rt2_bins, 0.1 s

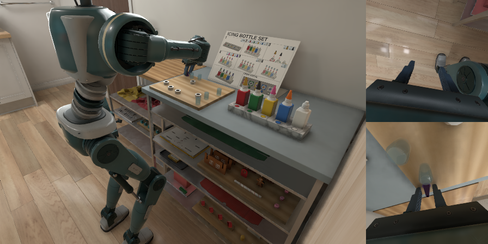R 593 51 897, 5 39 -92, -99 14 0, 28. L 144 290 462, -1 0 -100, -1 -100 1, 61. Base. Camera -311 -790 1309, 61 59 -53, 70 -71 1

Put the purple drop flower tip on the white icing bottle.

0 128 128 128 128 128 128 191 128 128 128 128 128 128 113 128 128 128
